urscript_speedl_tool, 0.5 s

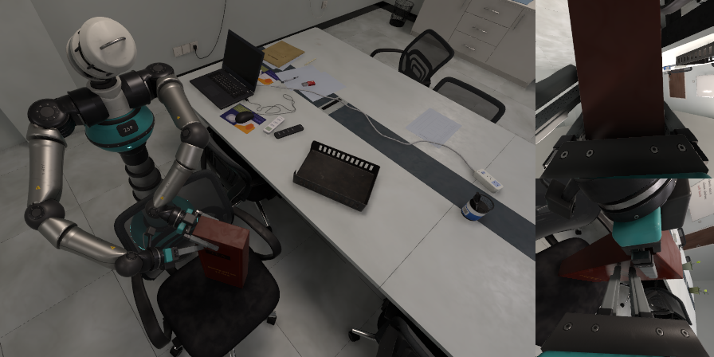R -178 924 415, 70 53 48, 68 -71 -20, 14. L -105 899 447, 91 32 -25, 27 -2 96, 74. Camera 1811, 5 79 62, 100 -7 0

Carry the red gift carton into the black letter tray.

speedl(in_tool([0.038, 0.060, -0.043, 0.00, 0.00, 0.00]), a=5) # right
rq_move(211) # right
speedl(in_tool([-0.077, 0.000, -0.026, 0.00, 0.00, 0.00]), a=5) # left
rq_move(64) # left
